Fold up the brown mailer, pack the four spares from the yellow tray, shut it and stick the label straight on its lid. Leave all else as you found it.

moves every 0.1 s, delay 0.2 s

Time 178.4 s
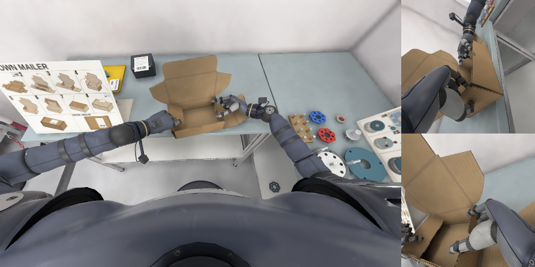C563 R521632350408533480478495597051t526502626i521590628m506544565r490542558l478541552e600615262 L472634328517583553412537471019t511474622i514423625m506456565r490458558l478459552e375584259 E498564

R501514498498500499500t489489497i495513496m500500507r500499504 L508498502503497498500t505512502i501499500m500500506r500503504l500502505
R501513499t487488496i494514495l500500503 Lt506509502m500500506r500502504
Rt485488496i492513495r500500502l500500502 Lt505506501m500500504l500501502
R500514499t483489496i491511495r500500502 Lr500500502l500500502
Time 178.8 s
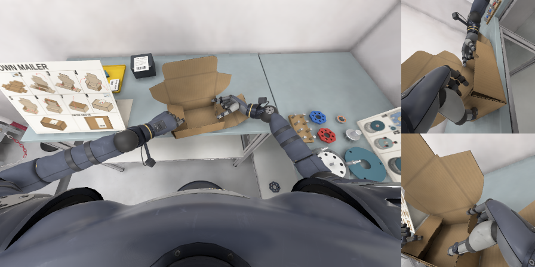C563 R521632350408533481478496597061t527495625i522598626m506543573r490541563l479540558e600615262 L475632328516580558414540469037t515490624i514419625m506456571r490460562l478460557e377590256 E498564

Rt482490496i490509495 L501501502500500500500t501499500m500500502r500500503l501500502
R500514498t480492496i489507496r500500502 L501502503499500503500t499492500i501505500m500499500r500500502l501500501
Rt479494496i489505496 L501503503497501506500t498489500i501508500m500500497r500499498l501500498
R500516498t479496497i488504497r500499502 L502504504494501510500r500500497
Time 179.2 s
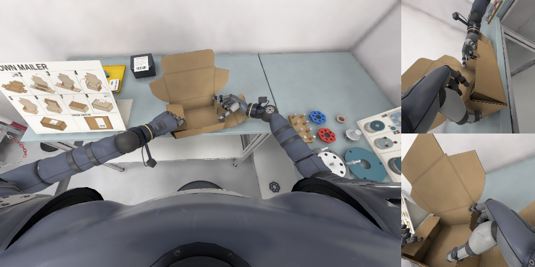C563 R521632350408533481478496597071t525488623i521605624m506544574r490541564l479540559e600615263 L475632328516580558414540469039t517493624i515420625m506457574r490460565l478461559e377590257 E498564

Rt481497497i490501498 L502505505493501513500m500500497r500500497
Rt480499497i489500498 L501506504493502513500t500493499i501507499m500500497r500500497l500500498
Rt488503501i495496501r500500499 L500505504494501511500t500492499i500507499m500500497l500500498e505492523
Rt493508502i497491502m500500497r500500497l500500498 L500503504496500507500i500508499m500500497r500500497l500499498e503496514
